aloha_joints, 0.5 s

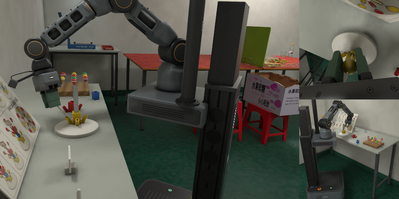R joints -50 47 81 16 63 151, 348 420 108, -30 3 -95, 89 -34 -29, 25. Torso joints 515. Base. Camera -281 1031 394, 38 -88 -30, -91 -41 5
[-0.876, 0.818, 1.422, 0.287, 1.097, 2.642, 0.27, 0.515, 0.000, 0.000, 0.000]

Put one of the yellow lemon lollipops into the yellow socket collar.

[-0.878, 0.817, 1.461, 0.294, 1.060, 2.630, 0.24, 0.515, 0.000, 0.000, 0.000]
